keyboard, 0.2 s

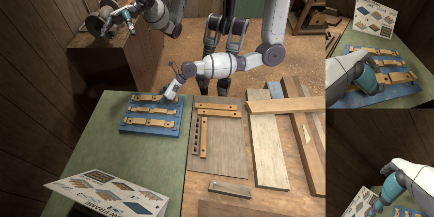R -263 410 756, -3 33 -95, -100 1 3, 119, tips 21 -14 152, 30 130 154, 6 130 154. L -134 822 707, -69 69 23, 18 -15 97, 19, tips 22 -30 153, 23 -83 155, 9 -56 79. Camera 892, -11 79 60, 99 13 0

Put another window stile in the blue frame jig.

L> a2 f2 w1 x15
